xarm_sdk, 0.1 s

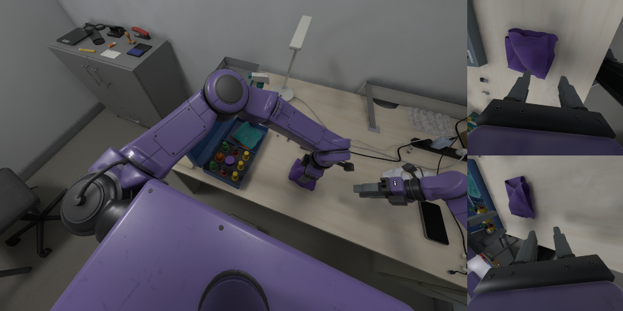R 449 -339 119, -6 56 -83, 8 -82 -56, 34. L 440 -138 109, 6 -2 -100, -100 4 -6, 56. Base. Head 25 62. Camera 109 26 697, 43 20 -88, 42 -91 0
right.set_servo_cartesian([449.0, -338.8, 119.4, -145.6, 0.2, 5.4])
right.set_gripper_position(310)
left.set_servo_cartesian([439.7, -137.8, 109.5, -176.4, -0.8, -92.4])
left.set_gripper_position(509)
base.move(0.0, 0.0, 0.0)
head.move(24.9, 62.0)

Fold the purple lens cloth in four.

right.set_servo_cartesian([449.0, -338.3, 119.6, -145.6, 0.2, 5.4])
left.set_servo_cartesian([442.1, -155.7, 75.3, -175.1, -0.1, -92.5])
